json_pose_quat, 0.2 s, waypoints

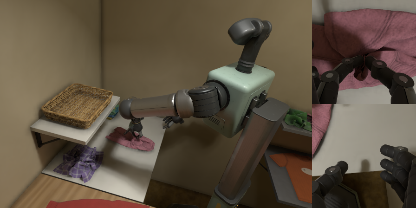R 496 -125 887, 54 34 -77, 53 -85 0, 50, tips 0 -34 145, 23 33 147, 0 33 146, -23 33 147. L 551 111 852, 6 -16 -99, -97 -24 -2, 0, tips 0 10 146, 23 -80 144, 0 -7 148, -23 -83 143. Base. Camera -250 872 1833, 56 -64 -53, -69 -71 13
{"right": {"position": [0.496, -0.125, 0.887], "rotation": [0.095, -0.906, -0.257, -0.324], "gripper": 0.050, "thumb": [0.000, -0.034, 0.145], "index": [0.023, 0.033, 0.147], "middle": [0.000, 0.033, 0.146], "ring": [-0.023, 0.033, 0.147]}, "left": {"position": [0.551, 0.111, 0.852], "rotation": [0.046, 0.784, -0.615, 0.072], "gripper": 0.000, "thumb": [0.000, 0.010, 0.146], "index": [0.023, -0.080, 0.144], "middle": [0.000, -0.007, 0.148], "ring": [-0.023, -0.083, 0.143]}, "base": [0.000, 0.000, 0.000]}

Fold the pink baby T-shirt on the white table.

{"right": {"thumb": [0.000, -0.035, 0.145], "middle": [0.000, 0.032, 0.147]}, "left": {"position": [0.550, 0.111, 0.853], "thumb": [0.000, -0.021, 0.127], "index": [0.023, -0.079, 0.145], "middle": [0.000, 0.038, 0.114], "ring": [-0.023, -0.088, 0.140]}, "base": [0.000, 0.000, -0.001]}
